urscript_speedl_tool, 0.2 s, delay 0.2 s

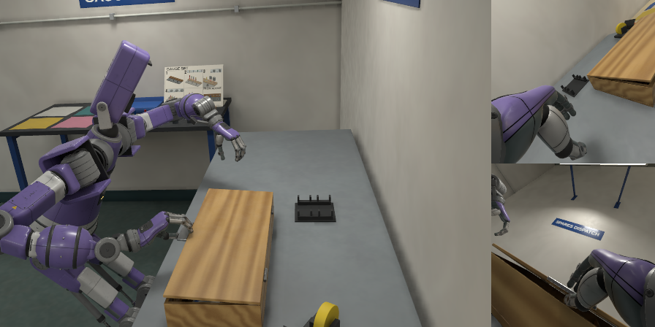R -219 655 1155, 78 52 35, 49 -86 18, 12, tips 15 33 125, 21 60 125, 4 60 126, -13 61 122. L -99 614 1632, 5 99 -9, -86 9 51, 52, tips 15 -13 124, 21 -80 125, 4 -81 125, -13 -80 122. Base. Camera 1628, -2 37 93, 100 6 0

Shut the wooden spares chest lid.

speedl(in_tool([0.001, -0.029, 0.015, -0.03, 0.00, -0.05]), a=5) # right
rq_move(233) # right
set_thumb([0.000, 0.000, 0.000]) # right
set_index([0.000, 0.000, 0.000]) # right
set_middle([0.000, 0.000, 0.000]) # right
set_ring([0.000, 0.000, 0.000]) # right
speedl(in_tool([0.000, 0.000, 0.000, 0.00, 0.00, 0.00]), a=5) # left
rq_move(115) # left
set_thumb([0.000, 0.000, 0.000]) # left
set_index([0.000, 0.000, 0.000]) # left
set_middle([0.000, 0.000, 0.000]) # left
set_ring([0.000, 0.000, 0.000]) # left
set_base([0.000, 0.000, 0.00])
